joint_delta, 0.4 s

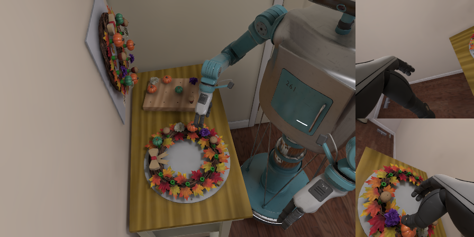R joints -3 37 -4 136 38 -80 5, 359 -239 175, 0 0 -100, 90 44 1, 50, tips 15 15 125, 21 80 126, 4 79 126. L joints 120 67 -109 134 66 -73 72, 421 250 357, 0 0 -100, -100 0 0, 96, tips 15 12 123, 21 -106 124, 4 -106 125. Torso joints 405. Base. Camera 743 291 1046, -27 -55 -79, -83 55 -10

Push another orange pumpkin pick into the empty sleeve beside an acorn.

R465553691490585457544512t500494500i500506500m500506500 B500500500
